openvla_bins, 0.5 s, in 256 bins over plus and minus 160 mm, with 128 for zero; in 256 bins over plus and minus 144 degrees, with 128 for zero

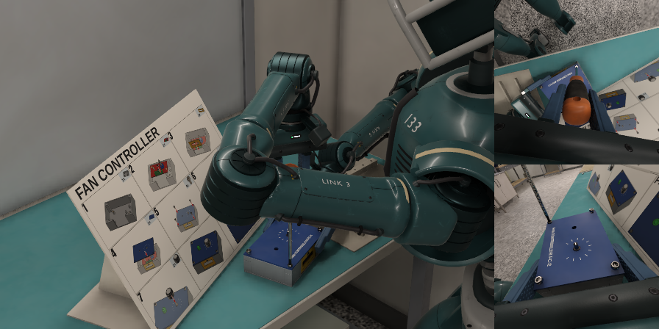R 89 140 1579, -45 74 -49, -87 -23 44, 100. L 74 37 1401, 2 88 48, -95 16 -25, 33. Base. Camera 1783, -2 -87 -49

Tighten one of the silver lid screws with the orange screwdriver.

128 128 128 128 128 128 209 128 120 123 127 111 118 0 128 128 128
